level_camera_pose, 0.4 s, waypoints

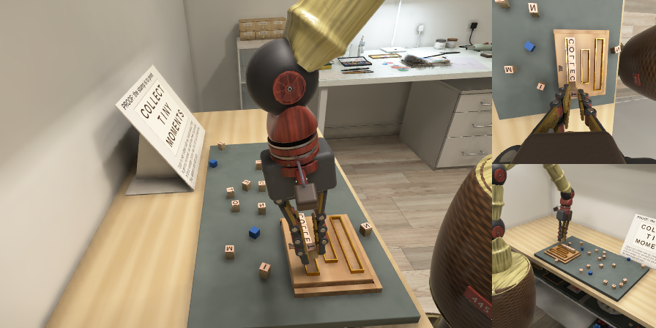R 88 371 347, 19 98 1, 98 -19 4, 15. Camera 472, -2 53 85, 100 5 0
R522593337519598501598481504015

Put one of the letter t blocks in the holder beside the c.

R522593336520598500598480502000
